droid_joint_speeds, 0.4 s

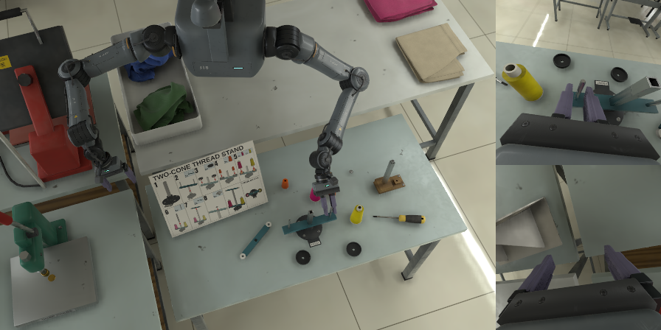R joints 59 71 -61 99 -75 1 -80, 484 -388 174, 17 28 -94, 27 -94 -23, 94. L joints -6 56 -18 108 -4 -47 -111, 535 434 91, 76 22 -61, 28 -96 0, 23. Torso joints 377. Base. Camera 1384 242 1899, -50 -7 -86, -6 100 -4

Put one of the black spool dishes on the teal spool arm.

[0.00, 0.00, 0.00, -0.01, 0.00, 0.00, 0.00, 0.00, -0.27, 0.26, 0.40, 0.46, -0.43, -0.22, 0.48, 0.75, 0.000, 0.000, 0.000, 0.000]
